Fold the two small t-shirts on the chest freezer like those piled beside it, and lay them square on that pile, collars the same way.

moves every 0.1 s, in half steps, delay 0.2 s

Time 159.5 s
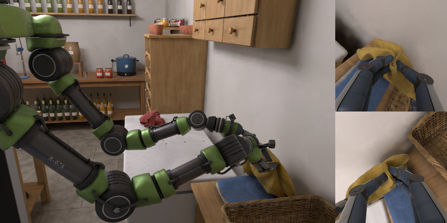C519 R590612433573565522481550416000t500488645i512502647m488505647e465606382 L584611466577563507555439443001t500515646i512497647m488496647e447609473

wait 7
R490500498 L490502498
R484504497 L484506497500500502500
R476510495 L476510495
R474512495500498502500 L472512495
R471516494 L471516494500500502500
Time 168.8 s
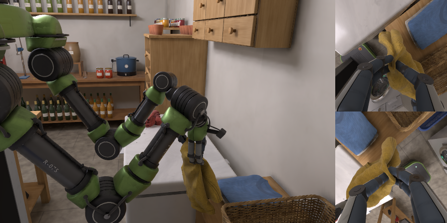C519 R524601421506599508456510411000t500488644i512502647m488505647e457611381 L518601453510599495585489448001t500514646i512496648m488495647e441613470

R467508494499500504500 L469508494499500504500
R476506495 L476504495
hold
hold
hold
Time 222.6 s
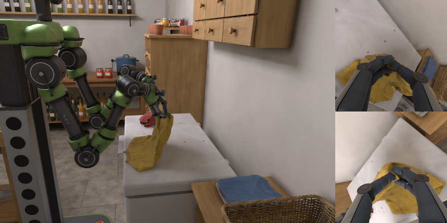C519 R498594515555581519461545420000t500500644i512511648m488513642e415629482 L491594568558581498561455435000t500506646i512496647m488495647e400629584

L491500496 B502500500
R493498497
hold
L496498501
hold
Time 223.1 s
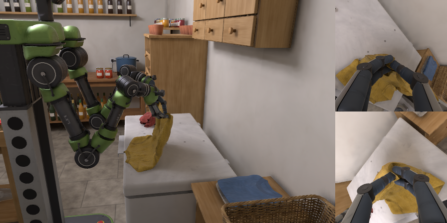C519 R498594515555581519461545420000t500500644i512511648m488513642e415630482 L490595567558581498561455435000t500506646i512496647m488495647e400629584

hold
hold
R508504502 L508504502
R517510505500500502500 L518510503500500502500
R527516507499500504500 L529518506499500504500
R535520509499500504500 L535520509
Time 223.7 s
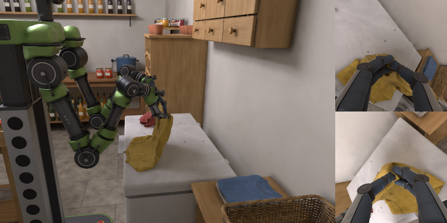C519 R499595515555581519461545420000t500500644i512511648m488513642e415630482 L491595568558582498561455435000t500506646i512496647m488495647e401629584

R539524509499500504500 L539524509499500504500
R541528510499500504500 L541526508499500504500
R543530508499500504500 L543528508499500504500
R547532509499500506500 L545532509499500504500
R549534509499500506500 L549536509499500506500
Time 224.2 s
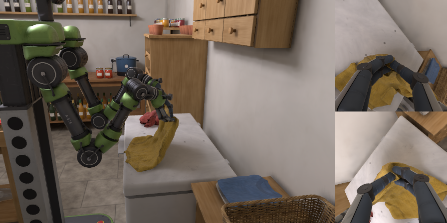C519 R507601517552583518459543420000t500500644i512511648m488513642e418629483 L499600569555583498563457435000t500506646i512496647m488495647e403628585

R551538510499500506500 L551538510499500506500
R553540510499500506500 L553540510499500506500
R555542511499500506500 L555542511499500506500
R555544511499500506500 L555546511498500508500
R555548511498500508500 L555548511498500508500
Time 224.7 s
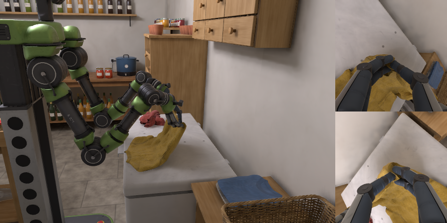C519 R518609519548586517457540419000t500500644i512511648m488513642e422627484 L510609571551586497565459435000t500506646i512496647m488495647e407627586

R555550509498500510500 L555550509498500510500
R553554508498500510500 L553554508498500510500
R553556508498500510500 L553556508500500510500
R551556508498500510500 L551556508498500510500
R551556508500500510500 L551556508498500510500
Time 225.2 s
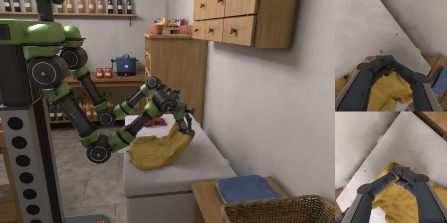C519 R530620521542589516455536419000t500500644i512511648m488513642e428624485 L522620573545589496567463436000t500506646i512496647m488495647e413624587

R549556507500500512500 L551556508498500510500
R549556507498500510500 L549556507498500512500
R549554507498500510500 L549554507498500510500
R549552507498500510500 L549550509498500510500
R548548507498500510500 L547548509500500510500
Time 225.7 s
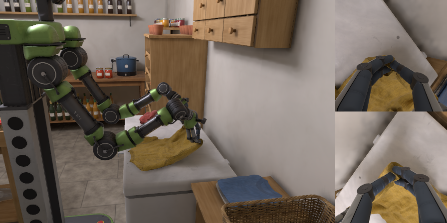C519 R540631522535592516452532418000t500500644i512511648m488513642e433621485 L532631575538592495570468436000t500506646i512496647m488495647e419621587

R546544507498500510500 L545544509500500510500
R544544504498500510500 L544544506498500510500
R542540506498500508500 L540540506498500510500
R538538505498500508500 L540536506498500508500
R536534505498500508500 L536534505498500508500
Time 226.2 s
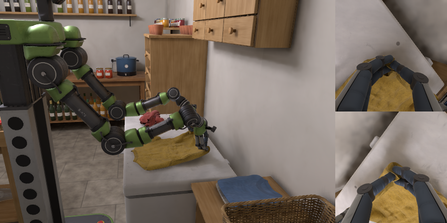C519 R551642524527595514450527418000t500500644i512511648m488513642e444615487 L543642576530595494572473436000t500506646i512496647m488495647e429614588

R532530504498500508500 L534532504499500506500
R530526504499500506500 L529528506499500506500
R526524505499500504500 L526524505
R516516503 L516516503499500504500
hold
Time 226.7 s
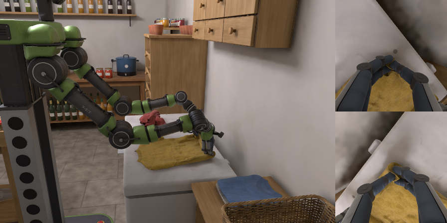C519 R557648525522597513448523418000t500500644i512511648m488513642e450609488 L549648577525596493574476437000t500506646i512496647m488495647e435609589

hold
hold
hold
hold
hold
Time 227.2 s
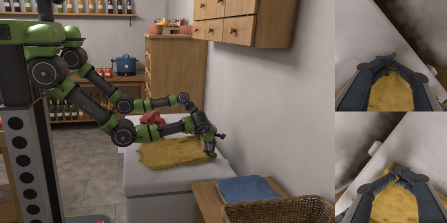C519 R559650525522597513448523418000t500500644i512511648m488513642e452607488 L551650577524597493574477437000t500506646i512496647m488495647e438607589

hold
R498500500t500522485i500473487m500496499 Lt500475484i500521488m500519489
Rt500505494i500487493m500502501 L498500502t500490492i500506494m500505495
R500502500t500483501i500506498m500509504 L500502502t500511499i500487499m500488500
R500504498t500474501i500514498m500512504 L500504502t500519500i500486499m500481500
R502506498t500472502i500517499m500511503 L500504502t500522502i500478501m500479501
R500506498t500484501i500512500m500506501 L500506502t500514501i500485501m500487501
R500504500t500495500i500505500 L500506502t500505501i500492501m500495501
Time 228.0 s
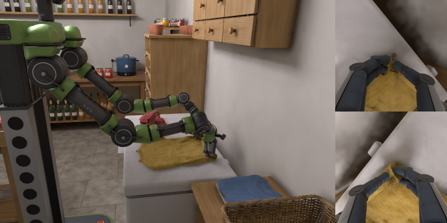C519 R559651525522597513448523418026t500478645i512521646m488523646e452607488 L551651578524597493574477437023t500522645i512483646m488480646e438606589

R500504500t500501500 L500506502
R500504500 L500504502t500499500
R500504498 L500502502
R505502495500498500500 L505502505502502498500
R511500494498494500500 L508500510502506498500
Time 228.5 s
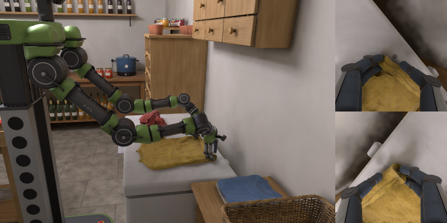C519 R560652525522597513448523418034t500474645i512526646m488525646e453606488 L552652578524597493574477437034t500526645i512475647m488475647e438606589

R516500491498492500500 L513500515504508499500
R519500487496490499500 L515498517504510499500
R521498484496490497500 L516498521504512499500
R522498482494488497500 L516498523504512499500
R522496480494488497500 L515498527504510499500
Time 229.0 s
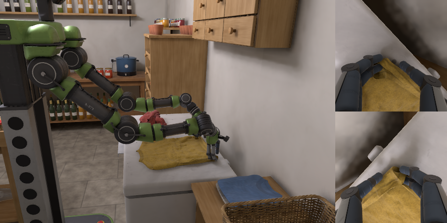C519 R563653523521597513452522415034t500474645i512526646m488525646e456603488 L554652581524597494571478433034t500526645i512475647m488475647e441603590

R523498476 L512498531506508499500
R524496468496494497500 L513498539
R524496462496498497500 L510498545504504499500
R522496457 L509496549
R521496455496500497500 L505496550504500499500
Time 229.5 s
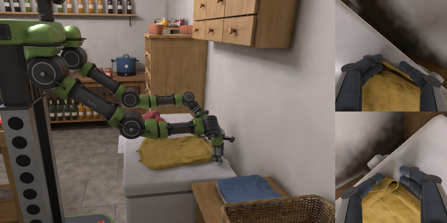C519 R569653517522597511458520411034t500474645i512526646m488525646e463595485 L558653588525597496566480428034t500526645i512475647m488475647e446596594

R513492454 L501492549
R506486456 L496486544
R500472459 L490472541
R497460463 L487460534
R493452470 L485452526
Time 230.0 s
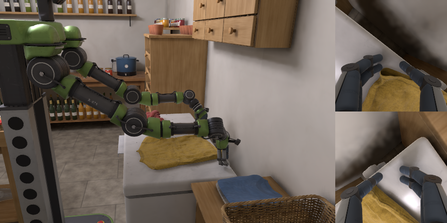C519 R572651508523597510458519411034t500474645i512526646m488525646e465592482 L559651598525597498566481427034t500526645i512475647m488475647e447594598

R490452480 L483452515
R488452488 L482452509
R485454491500500502500 L481454503500500502500
R483454493 L482454501
R481456492499500504500 L480456500499500504500
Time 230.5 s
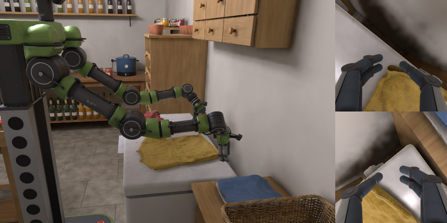C519 R571642504523597509458519411034t500474645i512526646m488525646e464595480 L556642601525597498566481427034t500526645i512475647m488475647e445597600

R479456494 L478456500
R479458494 L478458500
R478460496500500502500 L478460500
R478460496 L478462498500500502500
R476464497 L478464498
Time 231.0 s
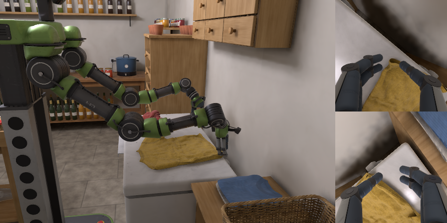C519 R568633502522597509458518411034t500474645i512526646m488525646e462597479 L552633601524597497566482427034t500526645i512475647m488475647e444599600

R476466497500500502500 L478466498
R478470498 L480470498500500502500
R482472499 L482474499
R486480499 L488482500
L492488500
